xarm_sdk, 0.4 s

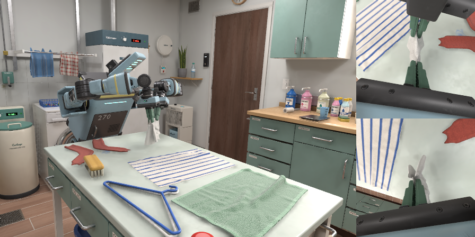R 639 -93 1023, 13 11 -98, -92 -37 -16, 3. L 597 -21 1019, 34 -50 -80, -92 -36 -17, 2. Base. Camera 1631 -963 1300, -66 72 -20, 73 68 3
right.set_servo_cartesian([639.1, -93.0, 1023.2, -170.5, 3.1, -67.7])
right.set_gripper_position(23)
left.set_servo_cartesian([597.1, -20.9, 1019.1, -168.0, -35.5, -75.4])
left.set_gripper_position(19)
base.move(0.0, 0.0, 0.0)

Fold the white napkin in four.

right.set_servo_cartesian([649.0, -103.6, 1021.5, -168.0, 4.1, -78.8])
right.set_gripper_position(45)
left.set_servo_cartesian([628.5, -23.1, 1017.5, -165.6, -34.5, -88.5])
left.set_gripper_position(0)
base.move(-0.2, -0.1, 0.0)
